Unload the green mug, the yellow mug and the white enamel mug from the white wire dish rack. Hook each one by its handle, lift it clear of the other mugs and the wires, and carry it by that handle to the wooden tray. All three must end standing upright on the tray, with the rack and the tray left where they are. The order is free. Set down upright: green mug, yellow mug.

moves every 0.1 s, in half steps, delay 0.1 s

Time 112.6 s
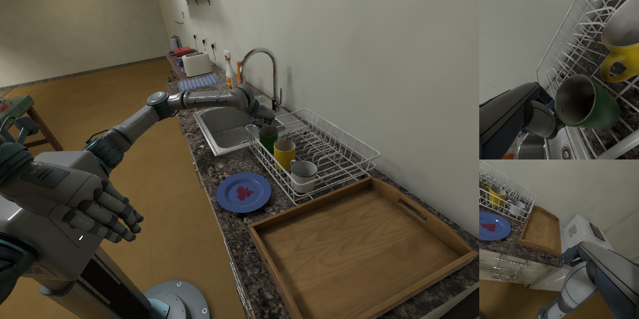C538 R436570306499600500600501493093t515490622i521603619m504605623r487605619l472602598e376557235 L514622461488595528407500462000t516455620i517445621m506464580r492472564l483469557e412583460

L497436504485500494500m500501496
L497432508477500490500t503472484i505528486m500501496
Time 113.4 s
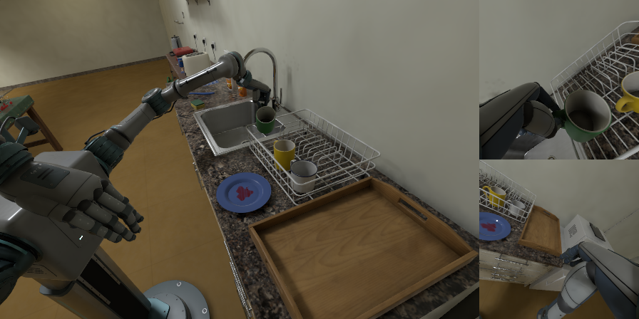C538 R436570307499600500600501493093t515490622i521603619m504605623r487605619l472601598e376557235 L514599461502600497407500463000t513453620i518446621m506464575r492472564l483469557e408580461

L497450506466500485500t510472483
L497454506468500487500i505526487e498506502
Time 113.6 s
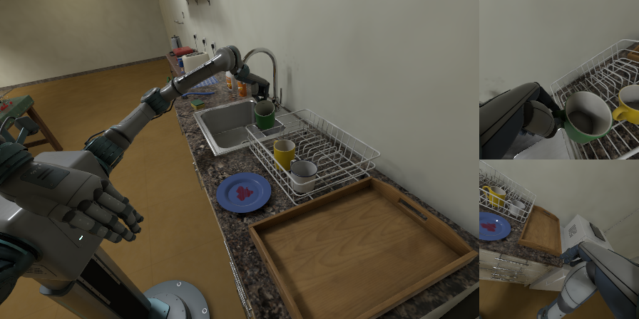C538 R436570306499600500600501493093t515490622i521603619m504605623r487605619l472601598e376557235 L514592461508598481407500462000t512452620i518447620m506464575r492472564l483469557e407580462

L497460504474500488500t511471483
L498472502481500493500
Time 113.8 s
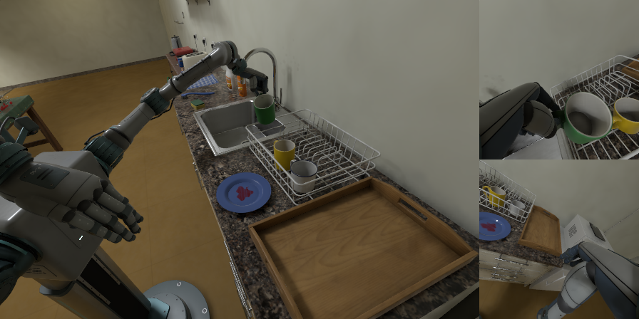C538 R436570306499600500600501493093t515490622i521603619m504605623r487605619l472601598e376557235 L514587461513594469407500462000t511453620i517446620m506464575r492472564l483469557e406580462

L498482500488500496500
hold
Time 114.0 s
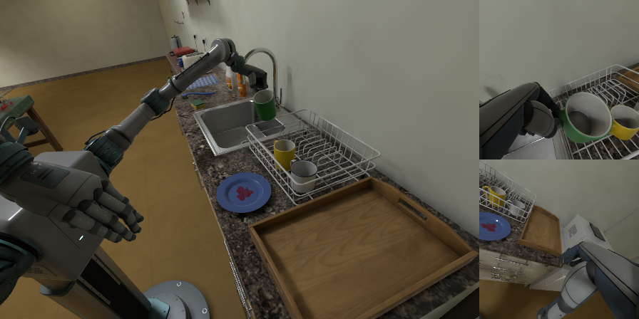C538 R436570307499600500600501493093t515490622i521603619m504605623r487605619l472601598e376557235 L513584461515591462407500462000t512452620i517447620m506464575r492472564l483469557e406580462

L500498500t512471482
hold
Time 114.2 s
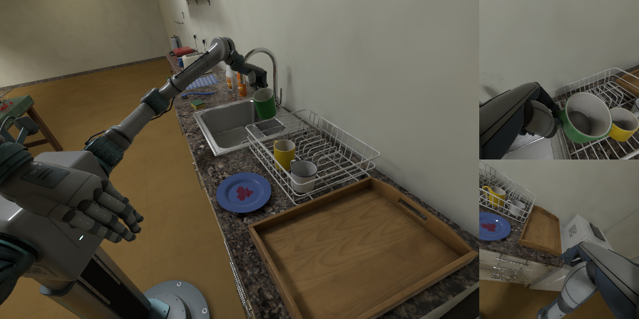C538 R436570306499600500600501493093t515490622i521603619m504605623r487605619l472601598e376557235 L513583461516591461407500462000t512452620i517446620m506464575r492472564l483469557e406580462

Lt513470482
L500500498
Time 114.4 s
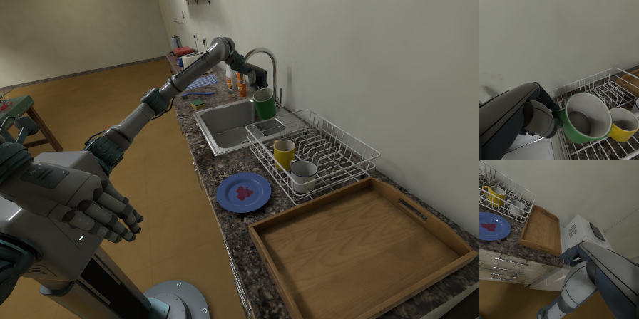C538 R436570306499600500600501493093t515490622i521603619m504605623r487605619l472601598e376557235 L514583461516591461407500462000t511453620i517446620m506464575r492472564l483469557e406580462

L502500486t514469481
L505500470498498500500
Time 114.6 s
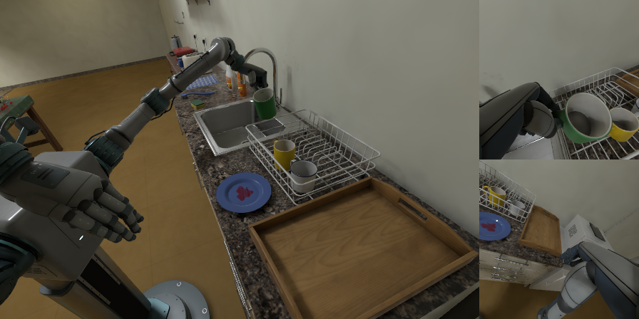C538 R436570307499600500600501493093t515490622i521603619m504605623r487605619l472601598e376557235 L514583461516591461407500462000t511453620i517446620m506464575r492472564l483469557e406580462

L510500449
L512500433498496502500t515469480i505526487
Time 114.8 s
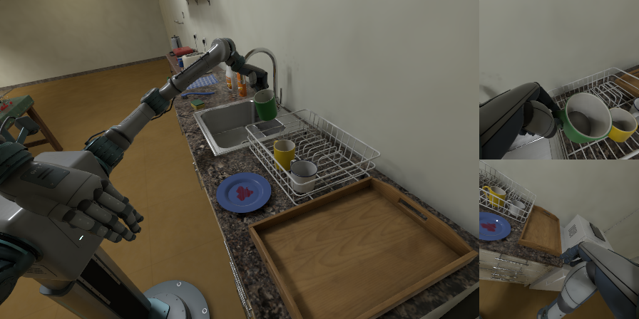C538 R436570307499600500600501493093t515490622i521603619m504605623r487605619l472601598e376557235 L514584458516591461408500462000t511453620i517446620m506464575r492472564l483469557e406580462

L517502416495496503500
L519502404493496503500
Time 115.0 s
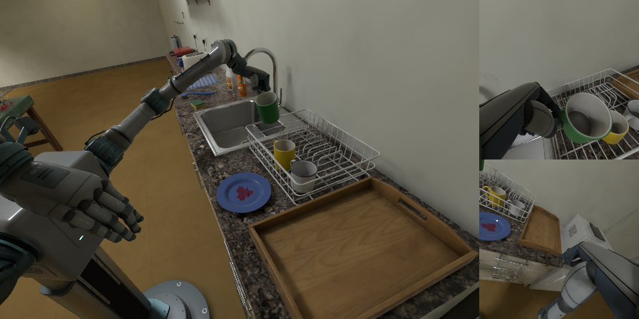C538 R436570307499600500600501493093t515490622i521603619m504605623r487605619l472601598e376557235 L515584451516590460408499461000t511453620i517446621m506464575r492472564l483469557e407579462

L520502398496496501500
L520504396496494501500t516468480e527490482
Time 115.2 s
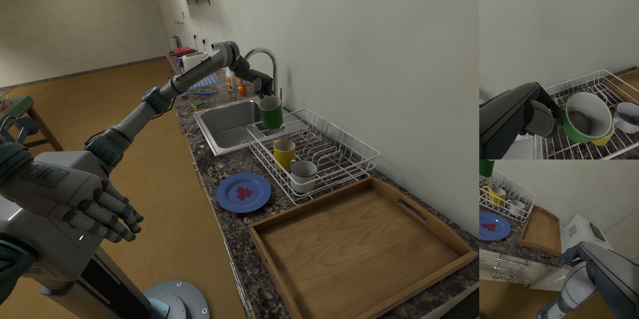C538 R436570306499600500600501493093t515490622i521603619m504605623r487605619l472601598e376557235 L517585440515590459409496459000t512453620i518446621m506464575r492472564l483469557e409578460

L523504394493494503500
L522504396493496503500
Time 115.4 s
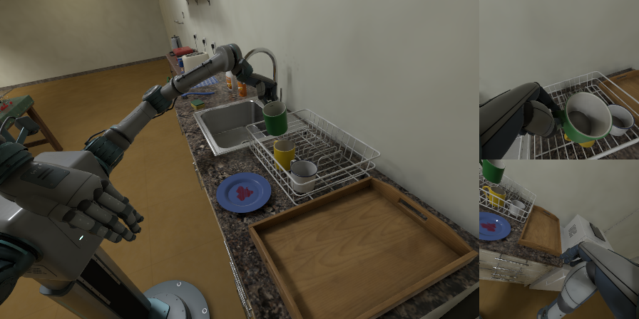C538 R436570306499600500600501493093t515490622i521603619m504605623r487605619l472601598e376557235 L519585429515589458410495457000t512453620i518446621m506464575r492472564l483469557e412577458

L520502396496496501500
L520504398496494501500t517468479i505526487
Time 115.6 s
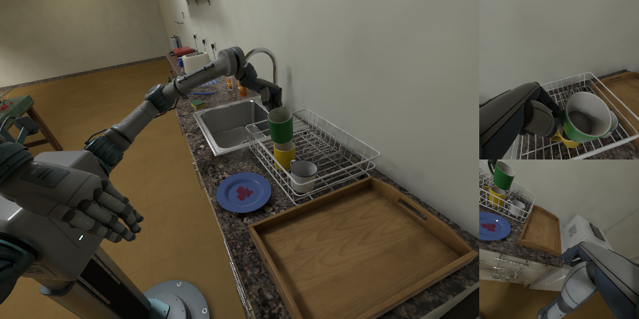C538 R436570307499600500600501493093t515490622i521603619m504605623r487605619l472601598e376557235 L522586417514589456411493456000t512453620i518446621m506464575r492472564l483469557e416574455

L520504396495496503500
L520504396493496503500e542482452
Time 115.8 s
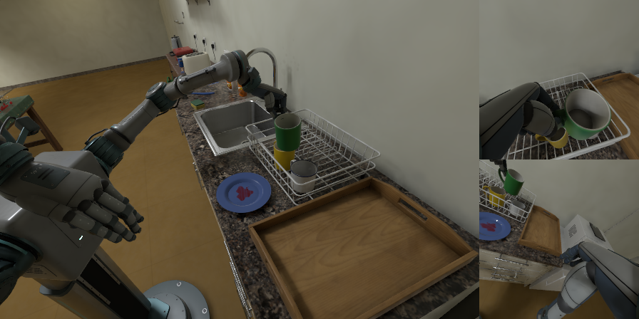C538 R436570306499600500600501493093t515490622i521603619m504605623r487605619l472601598e376557235 L524587405515588456412491454000t514452620i517446621m506464575r492472564l483469557e419571450

L520504398494494501500e543486448
L520504396496494501500e541482442
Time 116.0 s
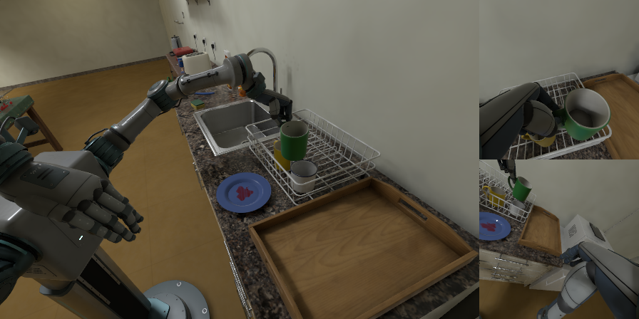C538 R436570306499600500600501493093t515490622i521603619m504605623r487605619l472601598e376557235 L526588394514588454413489453000t515453620i517445621m506464575r492472564l483469557e424569445

L520502398496496501500t512469479m501502498e538482437
L520504396493496503500t510469480e537484429
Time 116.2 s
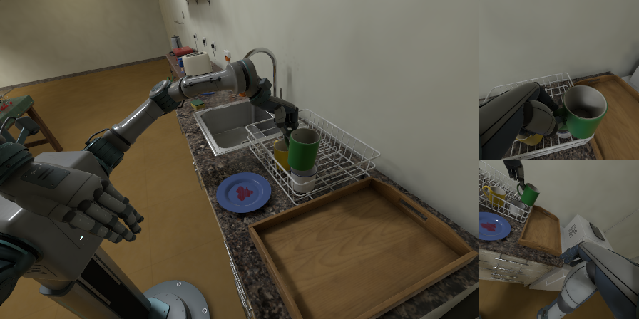C538 R436570306499600500600501493093t515490622i521603619m504605623r487605619l472601598e376557235 L528588382514587453414487451000t518453621i517444621m506465574r492472564l483469557e428567438

L520506398493496503500m501501498e536488425
L520504398496494501500m500501497e533492420
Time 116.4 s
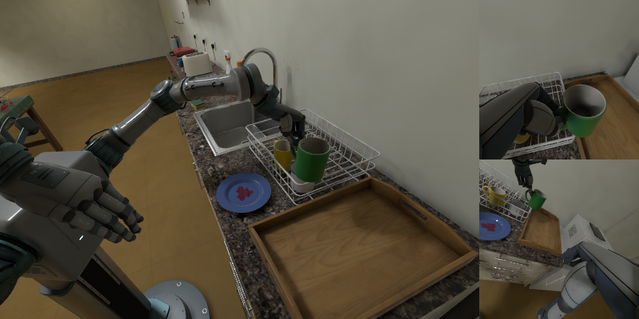C538 R436570306499600500600501493093t515490622i521603619m504605623r487605619l472601598e376557235 L530589371513587452415485450000t518453621i517444621m507466573r492472564l483469557e433565430

L518504398496494501500e532496414
L518506400496496501500e528502411
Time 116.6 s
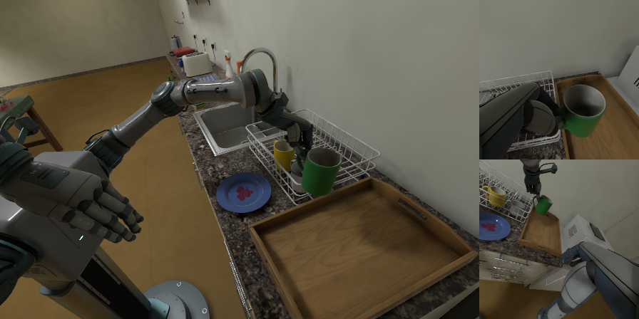C538 R436570306499600500600501493093t515490622i521603619m504605623r487605619l472601598e376557235 L533590359513586451416483448000t518453621i517444621m507466573r492472564l483469557e436564421

L520510400494496501500m500501498e525506405
L519516404494494501500e517512403
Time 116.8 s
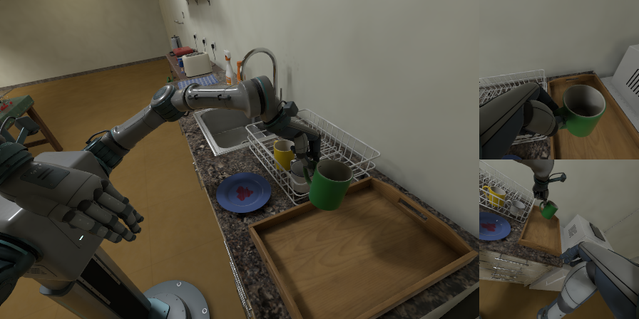C538 R436570306499600500600501493093t515490622i521603619m504605623r487605619l472601598e376557235 L534590351513586450417482447000t518453621i517444621m507466572r492472564l483469557e439564411

L516524409496494501500e513524403
L515534419498496502500
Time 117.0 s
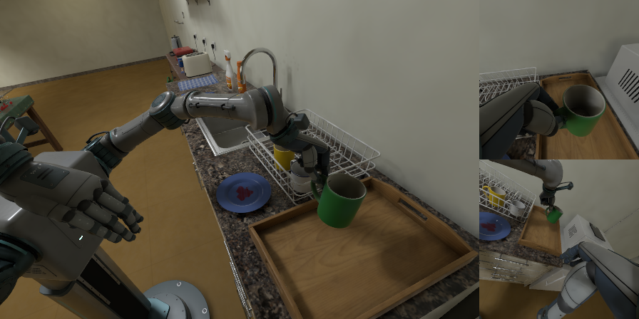C538 R436570306499600500600501493093t515490622i521603619m504605623r487605619l472601598e376557235 L537593337513585448419479446000t519453621i517444621m507466572r492472564l483469557e441566399

L513548431496498499500
L512558449496498499500t508469480
